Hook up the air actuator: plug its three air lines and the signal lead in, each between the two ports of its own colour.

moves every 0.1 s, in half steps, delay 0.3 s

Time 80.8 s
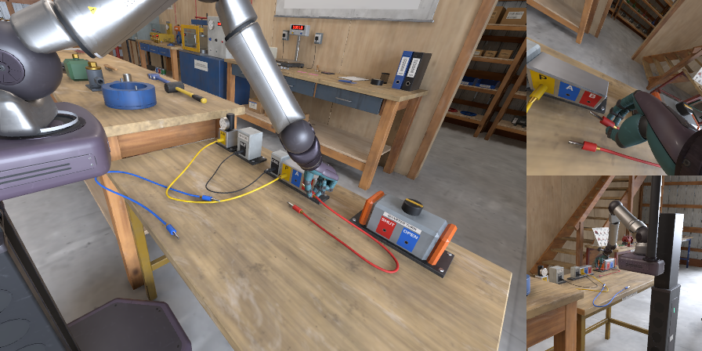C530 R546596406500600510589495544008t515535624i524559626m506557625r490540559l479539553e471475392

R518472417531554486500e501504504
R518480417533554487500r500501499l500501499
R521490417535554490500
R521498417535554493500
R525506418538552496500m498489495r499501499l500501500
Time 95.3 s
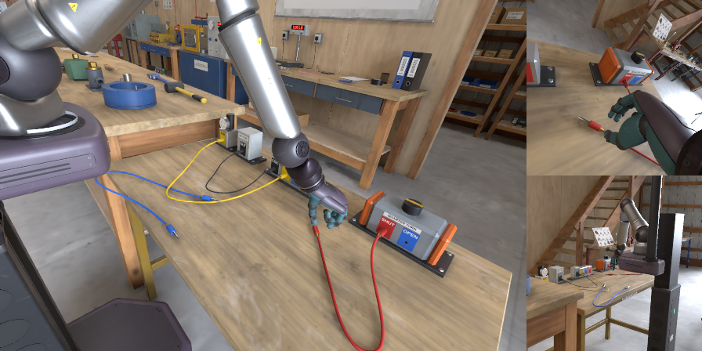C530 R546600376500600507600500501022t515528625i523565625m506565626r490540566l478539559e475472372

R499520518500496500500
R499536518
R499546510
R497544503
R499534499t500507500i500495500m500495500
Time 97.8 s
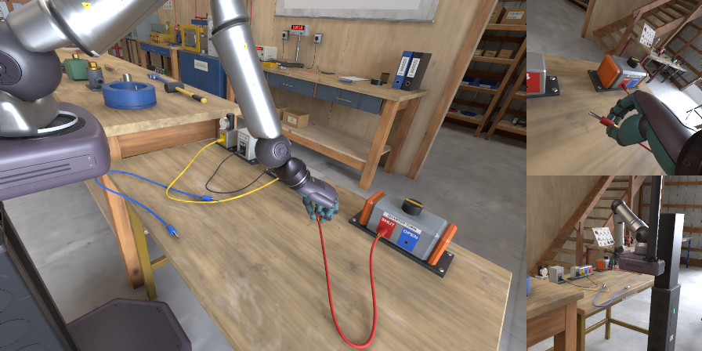C530 R543598382516598511599485492007t514536624i523560625m506558625r490541558l478541552e472474389

R456482544525548483500
R456492549524550501500
R462500549518546516500
R469510545513540527500e418510582
R477516540507536533500e390560622
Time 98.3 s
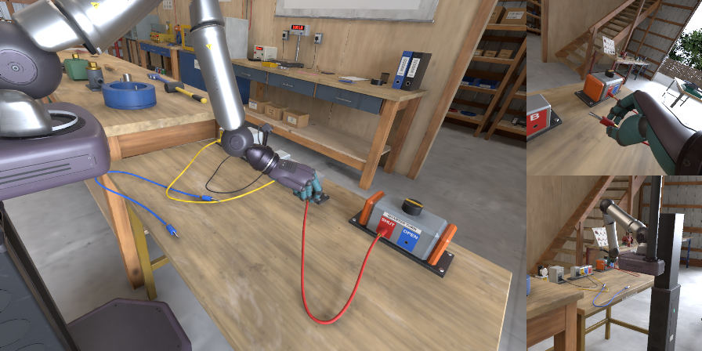C530 R536590391543589516584467457007t514536624i523560625m506558625r490542556l478542551e460475410

R483522531503528531500e367632653
R493510538501520524500e356684647
R500502542501512518500e381678605
R499502533499514518500
R497510523497516520500
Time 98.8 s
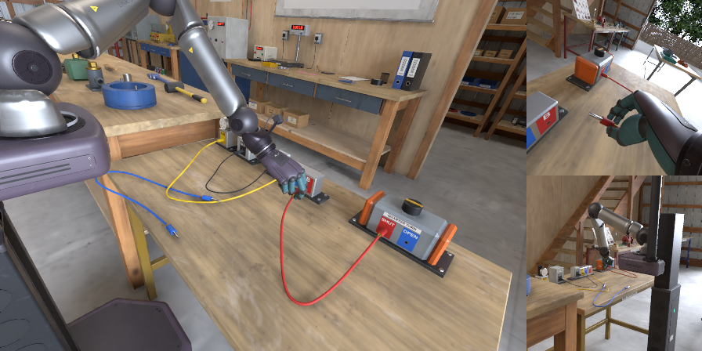C530 R529594399528595511572487432007t514536624i523559625m506558626r490542556l478542551e439483433

R501520524493520524500
R506530534492524528500
R510536535492520523500
R511534528494514514500
R513526518
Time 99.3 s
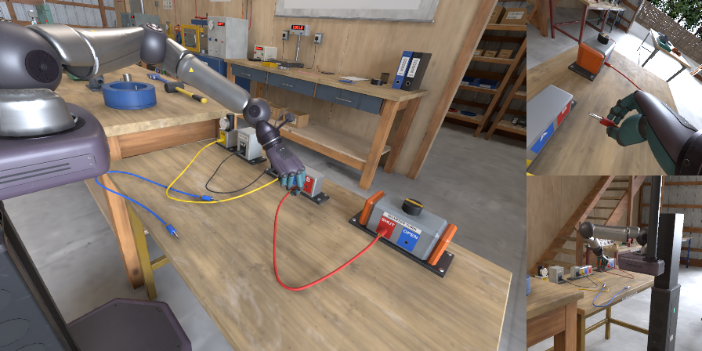C530 R529597408511599506563498422007t514536624i523559625m506558626r490542556l478542551e423516447

R510518510
R506510506501500501500
hold
hold
hold
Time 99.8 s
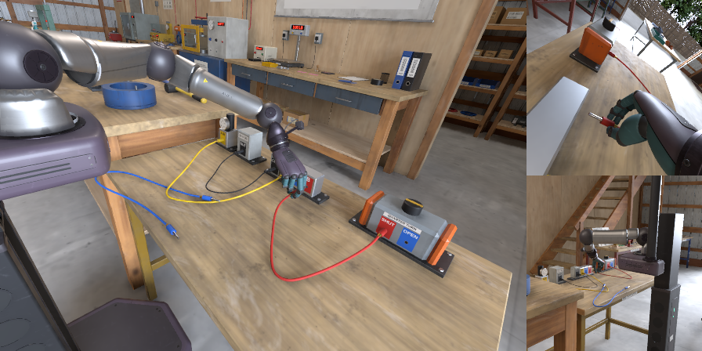C530 R531603413505600503558499419007t514536624i523559625m506558626r490542556l478542551e427523446

hold
hold
R501500496
hold
R501500496
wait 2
R500498497
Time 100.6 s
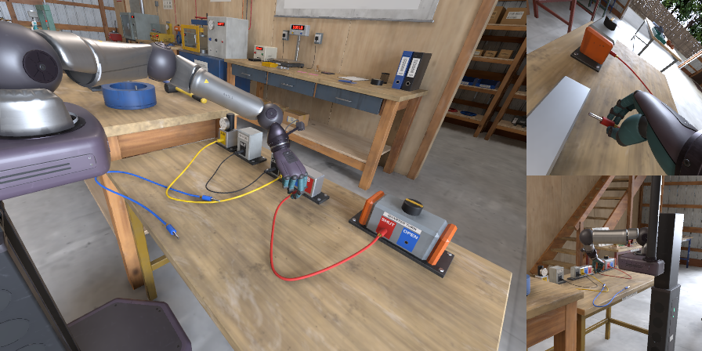C530 R531603413505600503558500419007t514536624i523559625m506558626r490542556l478542551e427523446

R501498501
R504496504500498500500
R506496506499498501500
R507496507499496501500
R507498507499496501500
R507498507500496503500
R507498507
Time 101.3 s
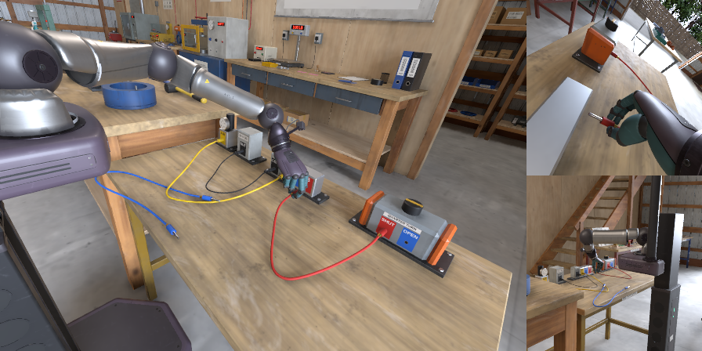C530 R532603414505600503559500419007t514536624i523559625m506558626r490542556l478542551e428523446

R507498507
R507500507
R508500506
R508500506
R508498506
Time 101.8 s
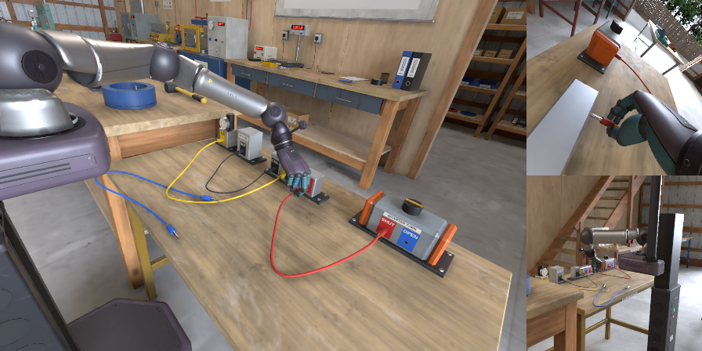C530 R534603416503600502561500421007t514536624i523559625m506558626r490542556l478542551e429523445

R508498506
R507498504
R506498503
Re501514499
hold
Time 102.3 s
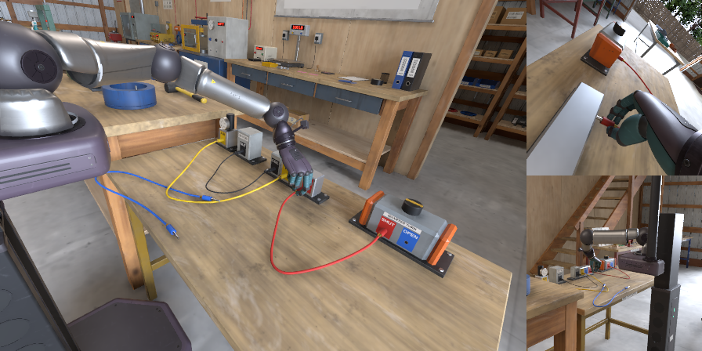C530 R536603418503600502561500421007t514536624i523559625m506558626r490542556l478542551e431524444

hold
hold
R503498497500490497500
R504498496501484496500t505530487i498484494m499485493r500501500
R504498496503486497500t506534483i497482493m499483491
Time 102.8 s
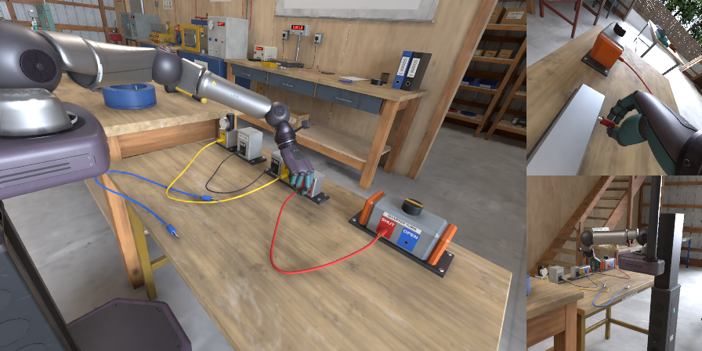C530 R536603418503600502561500420007t513536624i523559625m506559626r490542556l478542551e431525444

R501500499501492499500t506535483
hold
R500498500i497482492
hold
hold
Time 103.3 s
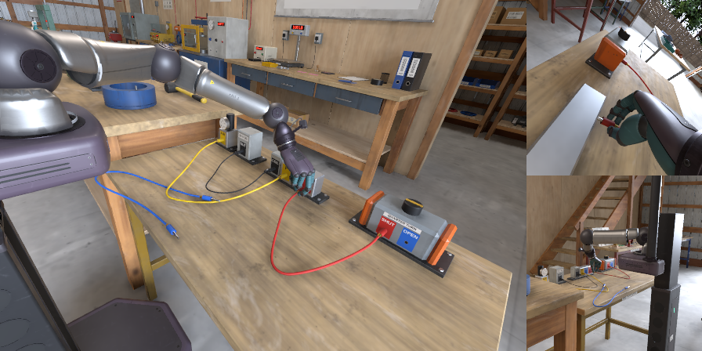C530 R537603417504600503567500425006t512537624i523559626m503558626r490543556l478542551e430523445

R499500501
R497500506
R499500507
R504498507
R507498510
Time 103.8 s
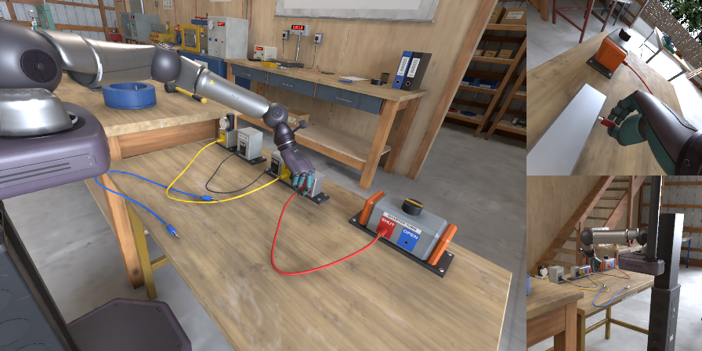C530 R537603418504600503567499426006t512537624i521559626m503558625r490543556l478542551e430523445

R510498513
R510498516
R510498518
R508498514
R510496518
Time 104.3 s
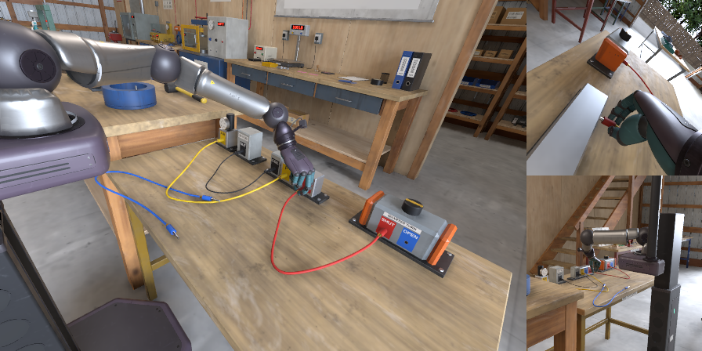C530 R537603418504600503566499425006t511537624i521560626m503558625r490543556l478542551e431524444

R513498521
R513498524
R514498525
R517498528
R520498528
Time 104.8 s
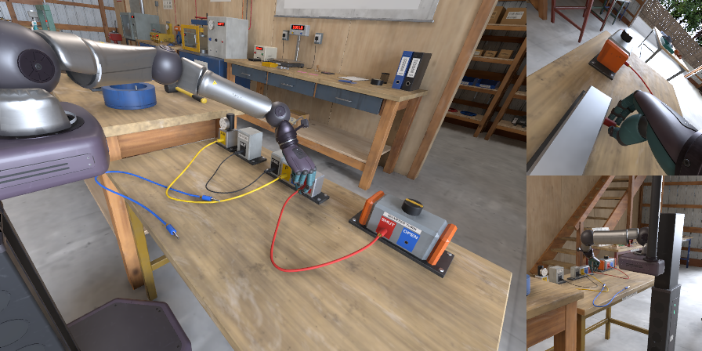C530 R538602420504600502566499425006t510538624i521560626m502558626r490543556l478542551e432525444

R517498523
R511498520
hold
hold
hold
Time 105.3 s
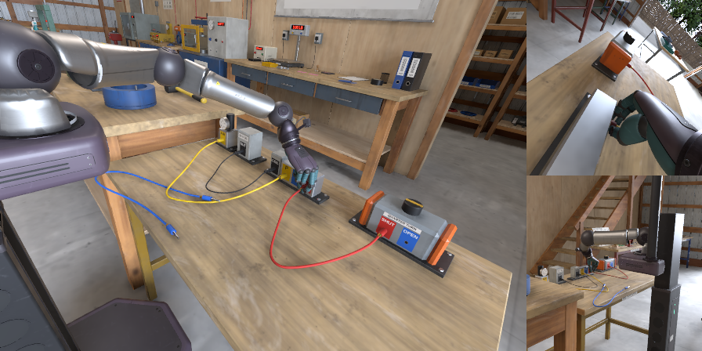C530 R540603422503600502566499425006t510538624i521561626m502559626r490543556l478542551e434526443

R506498511
R501498504
R496500499
R493500493
hold
R494500494
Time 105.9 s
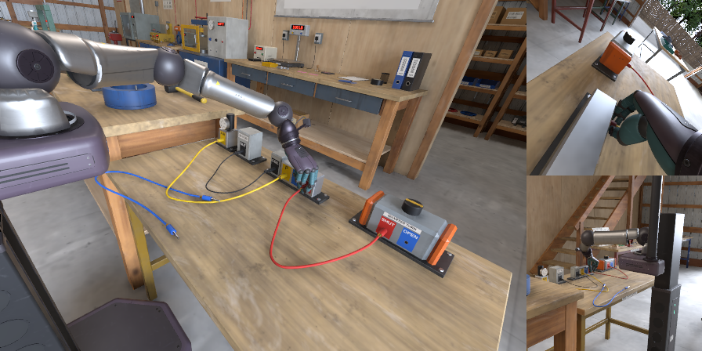C530 R540603422504600502566499425006t511538624i521561626m502559626r490543556l478542551e433525444

hold
hold
R497500497t507533483i499480492
Rt506524489i500484494m502487493r500499502l500499501
R499498499t504507497i501494498m503496497r500499503l501498505
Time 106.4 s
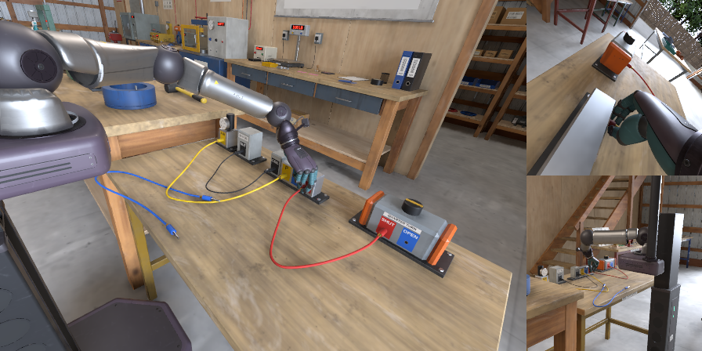C530 R540603422505600503567499426006t512538624i521561626m503558626r490543556l478542551e432524444

R499496499t502495500i500501499m503503499r500498508l501498508
R499486499t502493500i500502499m501505500r500499505
R492472497t501493500m501505500
R476452490504502493500i500501500r500500502l500500502
R458440486510506484500t500499500m501501500e439464521
R442440482518510467500m500499500r500500502
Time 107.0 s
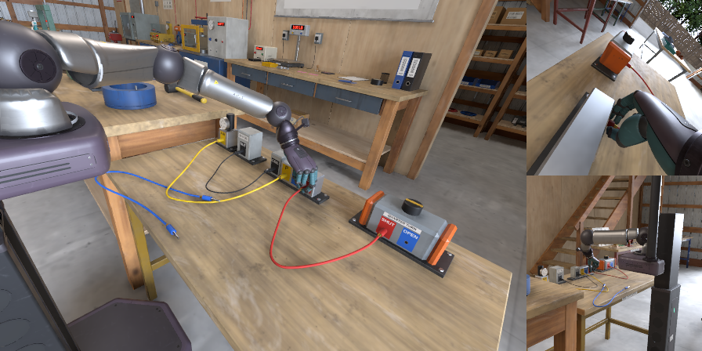C530 R540602421504600503567499426012t515534624i524562625m506561625r490541562l479539558e432524444

R434448482527514451500r500500502
R426460480533516442500
R425466479535518442500
R429472480535516451500e404478503
R434478482531516460500e426464497
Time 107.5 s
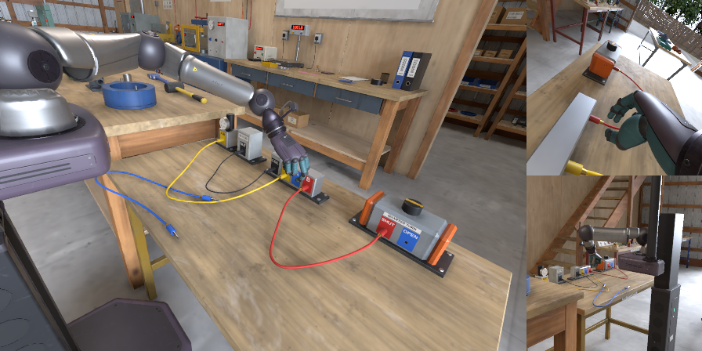C530 R531590420523597513562496422017t515530624i524563625m506563625r490541565l478539560e417516448

R436484482528516469500e425498496
R421482483527516482500e395530491
R395478483527520496500e383514482
R374478484524524516500e387468472
R364484483516526535500e398442466
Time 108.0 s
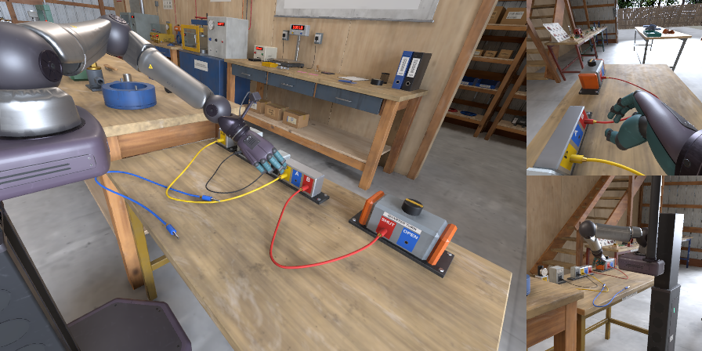C530 R515583416560574531548497413017t515531624i524563625m506563625r490541566l478539560e390512449

R364494483504528549500e414450465
R366500484493530561500e434462470
R367510486484532564500e458472477
R370520486479532564500e477480486
R373536486475532559500
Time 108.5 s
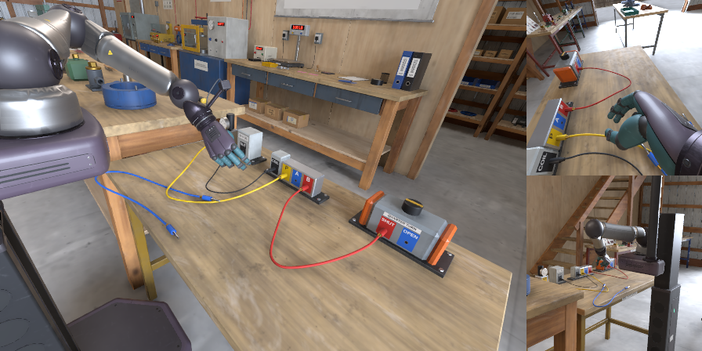C530 R486580414551581529529516406017t515531624i524563625m506563625r490541566l478539560e367504442

R378554483473532552500
R395564483476526538500
R421570480483518525500
R449560480490510513500e494532503
R473544484
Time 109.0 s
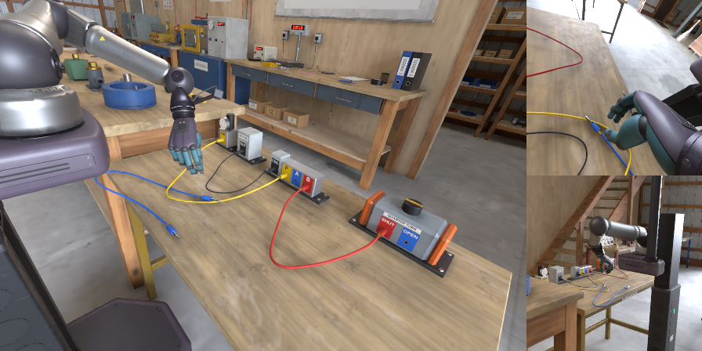C530 R455588410515599506499506400017t515531624i524563625m506563625r490541566l478539560e363503440

R489526489
hold
hold
hold
R511510497501506501500
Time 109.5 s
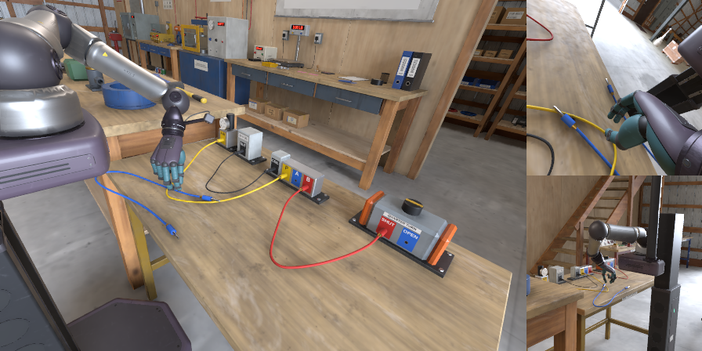C530 R446599406508600499493499400017t515531624i524563625m506563625r490541566l478539560e363508440

R518522496501510501500
R520536494500510500500
R511544497500506500500
R504542499
R500536497t500504500i500496500m500496500
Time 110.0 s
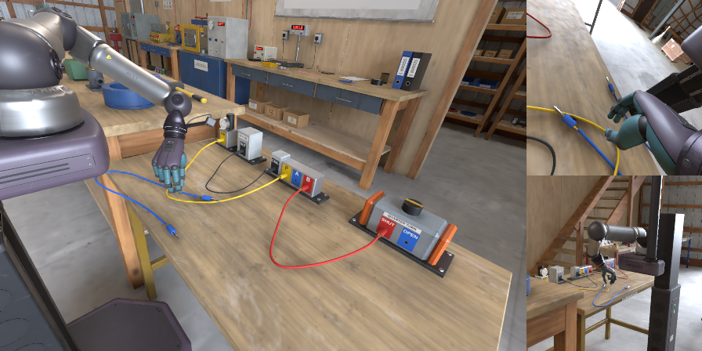C530 R448602406507600499489500401017t515531624i524563625m506563625r490541566l478539560e368510443

R500524497e499522501
R500516497i500495500m500495500e500518500
Rt500503500i500495500m500495500
Rt500503500i500495500m500495500
Rt500503500i500495500
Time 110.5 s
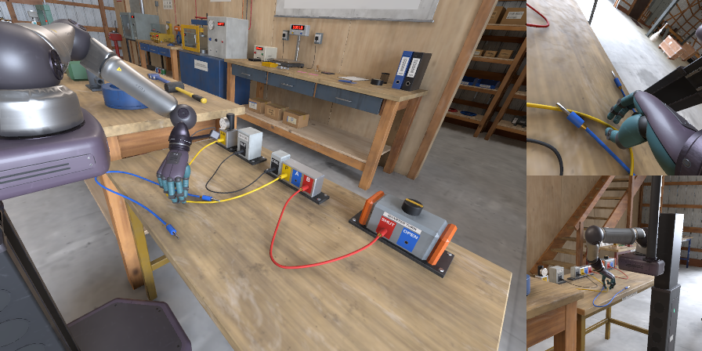C530 R449610406507600499487500401012t515533624i524561625m506560625r490541566l478539560e370515444

Rt500503500i500495500m500496500
Rt500504500i500495500m500496500
Ri500495499
Rt500505500i500494499m500495500
R503502497t499507500m500495500
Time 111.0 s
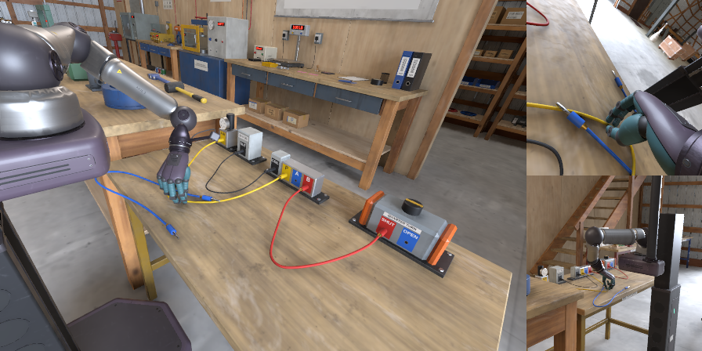C530 R449611406507600498487499401002t515537624i524554626m506554625r490541566l478539560e370516444

R513500484t499502499m500495500
R524498467t500511497i498495499m499496498
R541490448500502500500t503529488i495489495m498488493r500500498l501500498
R550474439t506543478i493483491m498483488r500500497
R550448459500504500500t507545474i493480489m497480487l501500497e544484513
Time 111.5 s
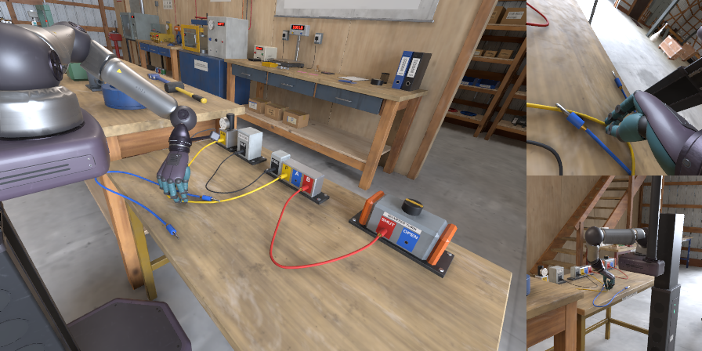C530 R449610405507600499487500401000t514536626i525548625m507550626r490541566l478539560e372516445

R538428487500508500500r500500497e525474506
R518426530499508499500i495486492r500500497l500500498
R499436561499508499500t508539477l500500498
R482454586500506500500r500500497l500500498
R473472595501506499500l501501498
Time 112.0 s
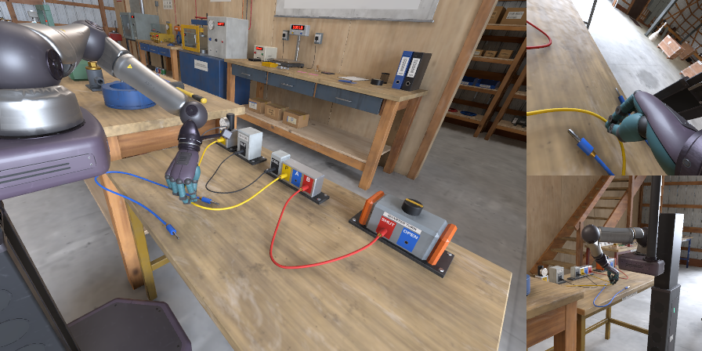C530 R459603397506600499485500401000t513543624i522543623m506550626r490540563l479539557e380513447

R469492599m497479486r500501497l500501498e469496489
R467506598500504500500l500501498e472508492
R467524595500504500500r499501498l500500498e482518496
R466540588501504501500r499501498l500501498e490524499
R470552575501504501500e496530501
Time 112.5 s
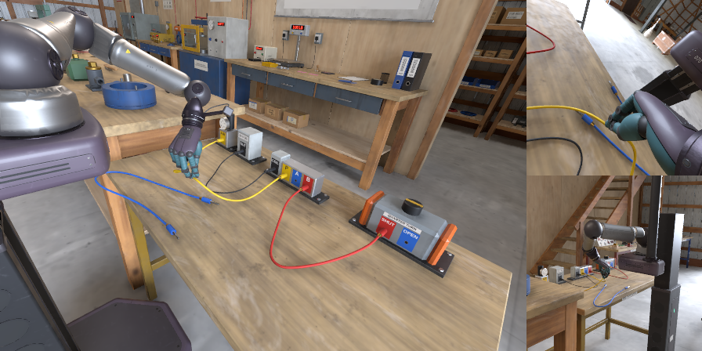C530 R455593417507600498479500402000t513545623i523544623m506550626r491541558l479540553e372508444

R476560558r500501499
R486558537r500502499
R492550520
R496536507503502500500
R497524503
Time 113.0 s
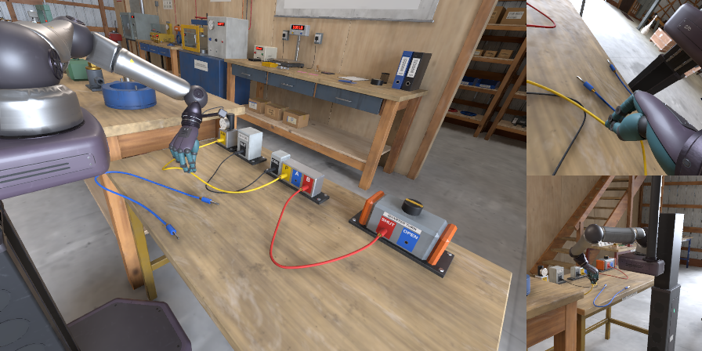C530 R448602434507600497477499403000t513545623i523544623m507550626r490542556l478541551e371513445

R500512500t507537477
hold
hold
Rt507536478
R500498497t505524487i497493496m498487491r500499502l500499501
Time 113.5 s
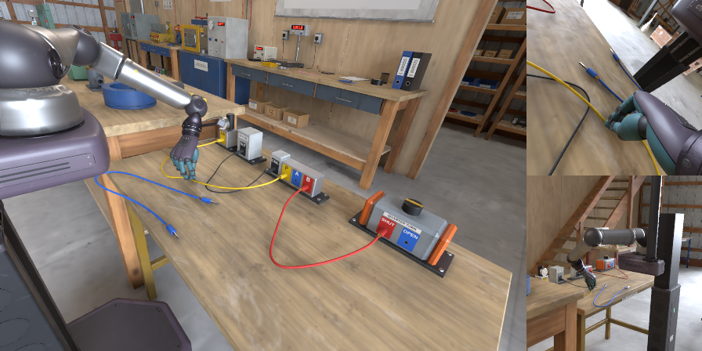C530 R447610437507600498476500403000t514546623i523544624m507551627r490543556l478542551e373517445

R500496497500500500500t502499498i501509501m500504497r500498505l501499503
Rt501481501i502521502m500517499r500496507l501498507
R500494497t502477501i501523501m500517499r500498508l500499505
R500490497t502481502i501523500m498516499r500499505l500499503
R500480497i499518500m498509499r500501503l500500502
R500468497i500505500r500500502e494486497
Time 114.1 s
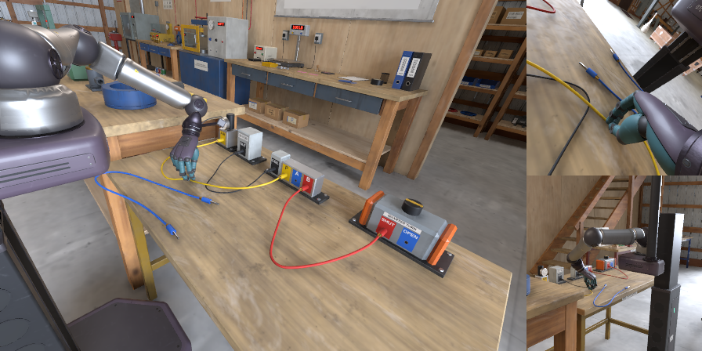C530 R447610437507600498476500403004t514539623i524555624m507562625r490540561l479540556e373517445

R500450497i500497501m499501500r500500501l500500502e486476494
R500438497m500497500e484470493
R499440499m501495500
R500456497i500498500
R500474497
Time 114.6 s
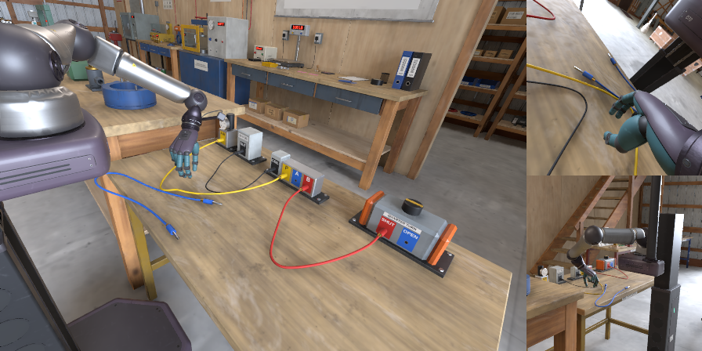C530 R447603437507600498476500403033t515525624i524572625m505574625r490540566l478539559e372514445

R500488497
hold
hold
hold
R508484480t500504500i500497500m500496500
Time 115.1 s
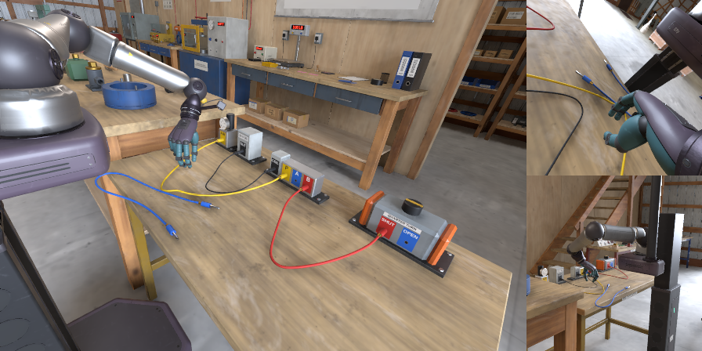C530 R447596437507600498476500403029t515525624i524569625m506569625r490540566l478539559e370509444

R520470458
R537462426500504500500t500499500i500499500m500501500
R551466404500506500500t501510498i499494499m500496499r500500499l501500499e528486508
R561486383500508500500t500499500i500499500m500501500r500501500l501500500e549498516
R559510376500508500500t501513497i499493499m500493499r500500499l501500499e562514520
R544536391t499497501i500501500m500501501r500500501l500500501e561528518
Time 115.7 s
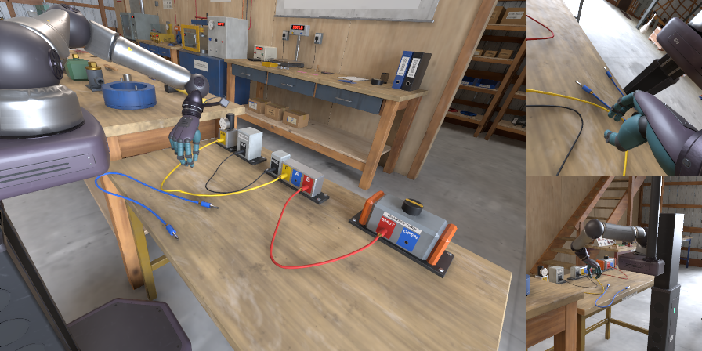C530 R453590426507600498474500403024t515527624i524566625m506567625r490540566l478539559e373506444

R525550418499504499500t500509498i500496499m500496499r500500499l500500499e542536514
R508548452t499494502i501504501m500502501r500500501l500500501e520532508
R499534473
R497518489500500500500
hold
